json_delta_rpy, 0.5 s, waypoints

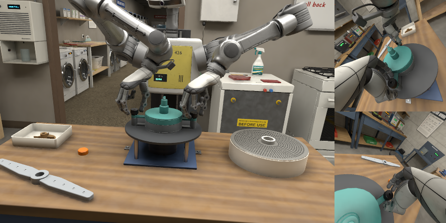R 551 -100 975, -1 0 -100, 52 -86 0, 38, tips 14 24 134, 25 78 135, 7 78 135, -11 44 71. L 553 112 975, -2 1 -100, -52 86 2, 38, tips 14 -24 134, 26 -78 136, 6 -78 135, -11 -43 71. Base. Camera 1382 57 1245, -95 -5 -31, -6 100 4

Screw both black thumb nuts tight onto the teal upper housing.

{"right": {"position": {"x": 0.6, "y": 1.2, "z": 0.2}, "rotation": {"roll": 0.1, "pitch": -0.3, "yaw": 57.5}, "grip": 0.37, "thumb": {"thumb_x": -0.1, "thumb_y": 0.1, "thumb_z": 0.0}, "middle": {"middle_x": 0.0, "middle_y": 0.5, "middle_z": 0.2}, "ring": {"ring_x": 0.0, "ring_y": 0.0, "ring_z": -0.1}}, "left": {"position": {"x": 0.2, "y": -0.4, "z": -0.7}, "rotation": {"roll": -0.4, "pitch": -0.9, "yaw": 57.6}, "thumb": {"thumb_x": -0.4, "thumb_y": 0.2, "thumb_z": 0.0}, "index": {"index_x": 0.1, "index_y": -0.7, "index_z": -0.7}, "middle": {"middle_x": 0.0, "middle_y": -0.2, "middle_z": 0.1}, "ring": {"ring_x": -0.1, "ring_y": -0.4, "ring_z": -0.4}}, "base": {"forward": -0.2, "left": 0.1, "turn_left": 0.0}}
